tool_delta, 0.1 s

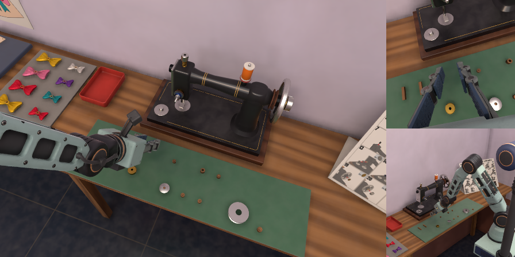R -86 662 379, 30 78 55, 92 -8 -39, 31. Base. Camera 750, 5 84 54, 100 -6 0

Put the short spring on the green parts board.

R517507503500518501503 B500500500
